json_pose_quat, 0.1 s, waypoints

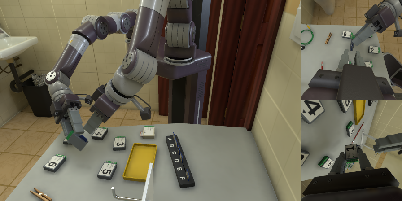R 543 313 86, 4 90 -43, -47 40 79, 39. L 499 373 141, 48 -40 -78, -73 -67 -11, 22. Camera 595 857 487, -43 -74 -51, -85 52 -3
{"right": {"position": [0.543, 0.313, 0.086], "rotation": [0.148, -0.196, 0.822, 0.513], "gripper": 0.039}, "left": {"position": [0.499, 0.373, 0.141], "rotation": [0.087, 0.855, -0.396, 0.323], "gripper": 0.022}}

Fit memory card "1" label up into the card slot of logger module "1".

{"right": {"position": [0.543, 0.313, 0.085], "rotation": [0.192, -0.253, 0.813, 0.488], "gripper": 0.000}, "left": {"position": [0.482, 0.388, 0.149], "rotation": [0.088, 0.855, -0.396, 0.324], "gripper": 0.026}}
